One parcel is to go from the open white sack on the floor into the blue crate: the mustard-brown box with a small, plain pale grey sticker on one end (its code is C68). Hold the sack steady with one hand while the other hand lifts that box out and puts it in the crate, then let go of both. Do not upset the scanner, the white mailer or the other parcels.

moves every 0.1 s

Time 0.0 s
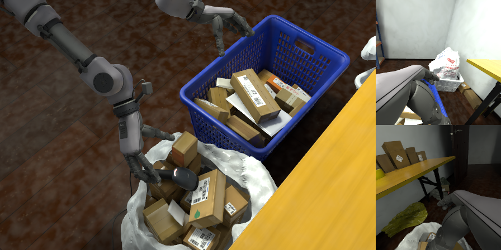C556 R484710366569570483468509406096t515488623i526605624m505606625r484606622l460602603e400625428 L534699455550569448427501432096t515512623i526395624m505394625r484394622l460398603e443625515

hold
B498501496
B494505487
B489509473
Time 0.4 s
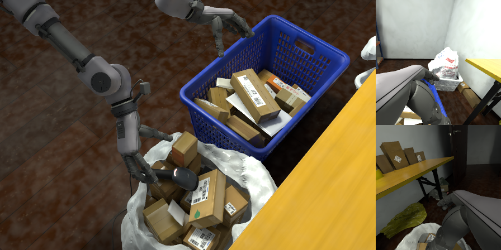C556 R481710366569570482466509406096t515488623i526605624m505606625r484606622l460602603e400625429 L533699454549569447426501433096t515512623i526395624m505394625r484394622l460398603e444625516

B484515459
B479519447
B474523437
B471526429
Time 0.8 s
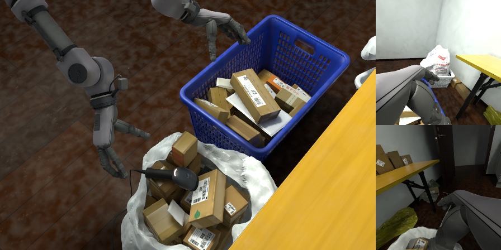C556 R463710369565570472452509413096t515488623i526605624m505606625r484606622l460602603e393625442 L528699448540569440416501445096t515512623i526395624m505394625r484394622l460398603e449625522

B469529423
B468530420
B468530418
B469528422
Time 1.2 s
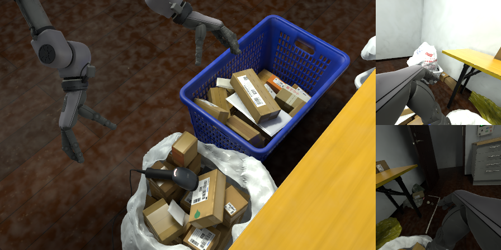C556 R438710379557570458434509426096t515488623i526605624m505606625r484606622l460602603e386625465 L519699441526569432406501466096t515512623i526395624m505394625r484394622l460398603e458625530

B470527425
B473525433
B477521443
B482517454
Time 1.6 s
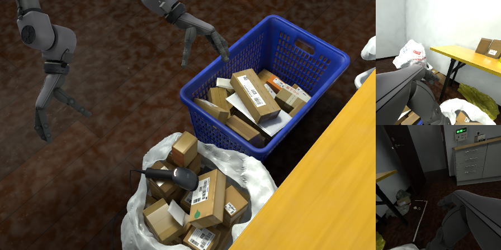C556 R420710391549570448421510439096t515488623i526605624m505606625r484606622l460602603e384625486 L511699437513569429401501483096t515512623i526395624m505394625r484394622l460398603e468625536

B487512466
B492507480
hold
hold
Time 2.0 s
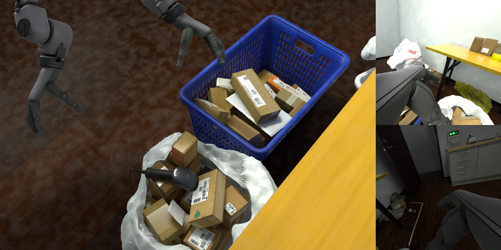C556 R415710394546570445418509444096t515488623i526605624m505606625r484606622l460602603e385625493 L508699436509569428401501489096t515512623i526395624m505394625r484394622l460398603e471625537

hold
hold
hold
hold
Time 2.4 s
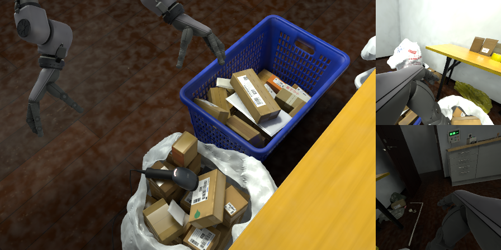C556 R415710394546570446418509443096t515488623i526605624m505606625r484606622l460602603e385625493 L508699435509569428401501489096t515512623i526395624m505394625r484394622l460398603e471625537

hold
R500497496498498500500t500502501i500498501m500497500r500497500l500498501 L500495491498503498500t500498501i500502501m500503500r500503500l500502501
R501493492497496501500t500505501i500495501m500495500r500495500l501497502 L500489480497507495500t500494501i499506501m500506500r501506500l501504502
R501487485494493502500t500504501m500495500 L499479463494513490500t500491501i499509501m500509500r501509500l501507503
R503481479491491502500t500504501i499495500m500495500r500495500l500498501 L497470449492518486500t500490501i499510500m500510500r501510500l501507503
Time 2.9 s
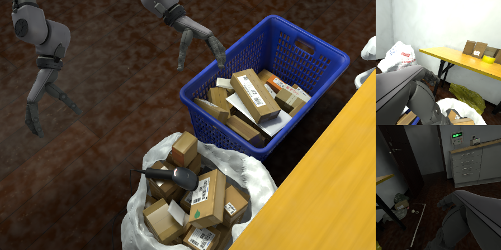C556 R415707391548568445421506439094t515492624i525601626m505602625r484602622l461599605e384625492 L508694428507565425400508498091t515506624i525401626m505400625r484400622l461402605e472625534

R506475474488488502500t500505500i500496500m500495500r500495500l501496502 L489459434489524484500t500490500i499510500m500511500r501511500
R510468471486485502500t500510502i500496501m500498500 L480451423487529484500t500489500i499510500m500511500r501511500l501505502
R519462472485483500500t500501500i500499500m500499500r500499500l500499501 L468446420485531488500t500489500i499510500m500511500r501511500l501506502
R527458476485483498500t500502500i500499500m500499500r500499500 L458441422483532492500t500489500i499511500m500511500r501511500l502509502
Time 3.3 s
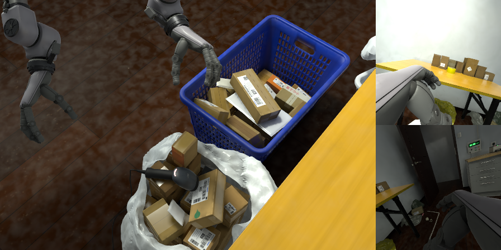C556 R420695380557559444435491425083t515499625i525596626m505598625r485597622l462595607e382625489 L500675398489552415410531531064t515493624i524414626m505413625r486413622l463409608e473626521

R529459481486484497500t500512501i500493501m500495500 L455442434484530495500t500497500i500501500m500501500r500505500l502509501
R526462486487486497500t500498499i500500499m500499500l500501500 L458446448485527496500t500486499i500506500m500503500r500504500l502509501
R523463489487487497500t500496499i500502499 L459448457487526495500t499500500i500502500m500502500l500502500
R525459491485485497500 L455444460486529491500t500498500i500504500m500505500r500503500l501503500
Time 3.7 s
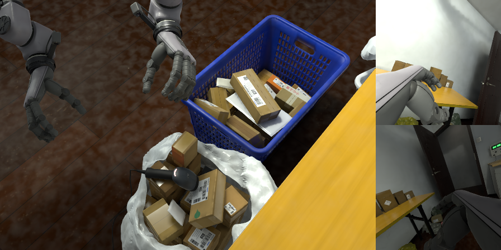C556 R431680374569548446449480416078t515502625i525593626m505596625r485597622l462595607e382625487 L484655376462537415427545552050t515483624i524420626m505418625r486420622l465419610e474625505

R526455491483483499500i500502500 L453443462486532485500t501492499i500505499
R523454493482483501500 L457452469488532475500t500501500i500501500m500501500r500501500l500501500
R520458497482483503500 L465467478492531467500t500501500m500501500l500501500
R517463501482482506500 L473479484496529462500
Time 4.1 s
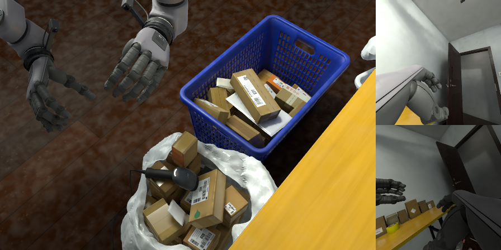C556 R441662371581536454469460414085t515497624i525597625m505597625r485597622l462595606e383624484 L465635363438539431470569566044t515481624i523423625m505421625r486422622l465421609e476620488

R515468504481482509500 L484487488500528460500
R513474506481482513500 L496493492503525459500
R511480508481481516500 L508495496507523458500
R508486509482482517500 L520495500510520459500
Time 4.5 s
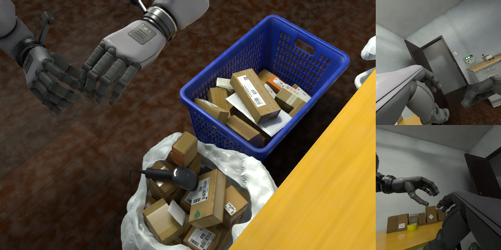C556 R448649374586540467503433426085t515497624i525597625m505597625r485597622l462596606e382624480 L461631359452577458543562565047t515484624i523422626m505422625r486422622l465422609e478611472

R505490510482482518500 L530491503512517460500
R503494511483482519500 L538486506514513462500
R500497511484482519500 L540482509515509467500
R496501511485483520500 L536481510514505473500
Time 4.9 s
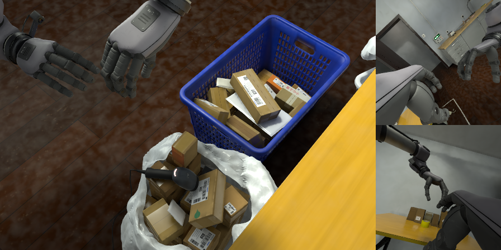C556 R449647379581555477538423450085t515497624i525597625m505597625r485597622l462596606e381623477 L477627362493598480577518561047t515484624i523422626m505422625r486422622l465422609e478600459

R492502510486483520500 L530482510512503479500
R490504509488485519500 L520486508509502486500
R488505508490486518500 L513491506506501492500
R489505506492489516500 L505496503502500496500
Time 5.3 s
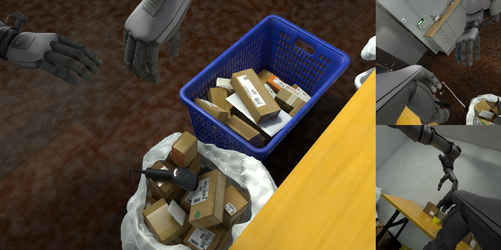C556 R445649383568571482567430475085t515497624i525597625m505597625r485597622l462596606e380623474 L487621366514599493580493559047t515484624i523422626m505422625r486422622l465422609e479594454

R490504504494491512500
R493503503497494508500 L499500500500500500500
R495501501498497505500
R498500500
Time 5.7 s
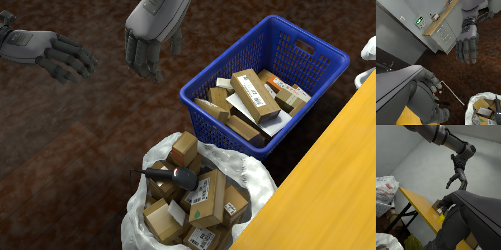C556 R441650384559579483577438486085t515497624i525597625m505597625r485597622l462596606e379622472 L487620366515599494580491559047t515484624i523422626m505422625r486422622l465422609e478594454

hold
hold
hold
L500501500
R500502500 L500503500
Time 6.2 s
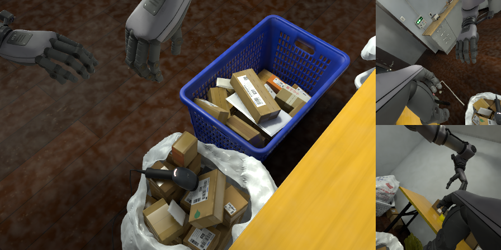C556 R441650384559579483578439486085t515497624i525597625m505597625r485597622l462596606e379622472 L487621366515599494580491559047t515484624i523422626m505422625r486422622l465422609e478594454

R500506500e500506499 L500506500e500506500
R500510500e500511499 L500509500e500510499
R500513500e500515500 L500513500e500514499
R500515500e500516500 L500515500e500516500
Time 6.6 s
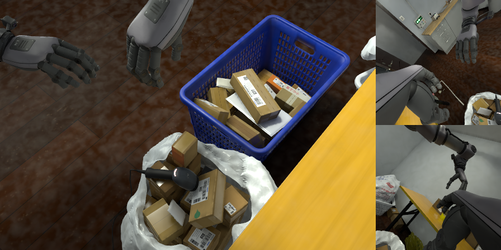C556 R441655384559579483578439486085t515497624i525597625m505597625r485597622l462596606e379626472 L487625366515599494580491559047t515484624i523422626m505422625r486422622l465422609e478598454

R500519500e500519500 L500519500e500519500
R500522500e500521499 L500522500e500521500
R500525500e500522499 L500525500e500523501
R500527500e500522499 L500527500e500524501
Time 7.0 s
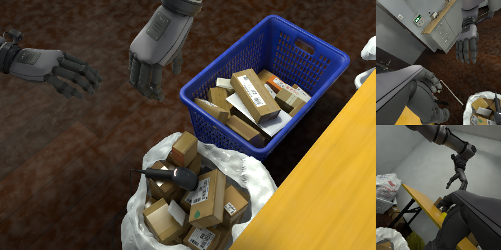C556 R441664384559579483578439486085t515497624i525597625m505597625r485597622l462596606e379634472 L487635366515599494580492559047t515484624i523422626m505422625r486422622l465422609e478606454

R500525500e500522499 L500525500e500523501
R500523500e500522499 L500524500e500522500
R500522500e500522500 L500523500e500523500
R500521500e500522500 L500521500e500522500
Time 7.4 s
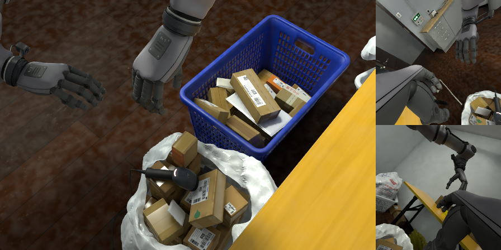C556 R441673384559579483578439486085t515497624i525597625m505597625r485597622l462596606e379643472 L487643366515599494580491559047t515484624i523422626m505422625r486422622l465422609e478615454

R500521500e500522500 L500521500e500522500
R500523500e500522499 L500522500e500523500
R500521500e500522500 L500521500e500522500
R500522500e500522500 L500522500e500522500
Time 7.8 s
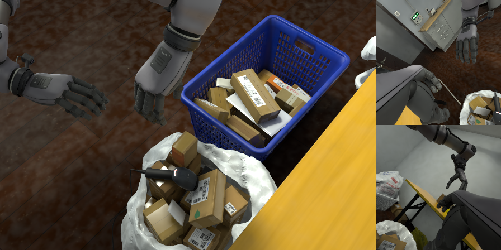C556 R441683384559579483578439486085t515497624i525597625m505597625r485597622l462596606e379652472 L487653366515599494580492559047t515484624i523422626m505422625r486422622l465422609e478624454

R500521500e500522500 L500521500e500522500
R500522500e500522500 L500522500e500522500
R500522500e500522500 L500522500e500522500
R500522500e500522500 L500522500e500522500
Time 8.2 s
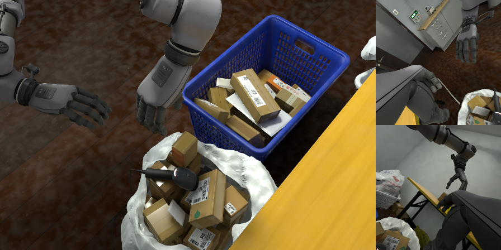C556 R441692384559579483578439486085t515497624i525597625m505597625r485597622l462596606e379661472 L487662366515599494580492559047t515484624i523422626m505422625r486422622l465422609e478633454

R500521500e500522500 L500521500e500522500
R500522500e500522500 L500522500e500522500
R500523500e500522500 L500523500e500523500
R500522501e500522500 L500522500e500522500
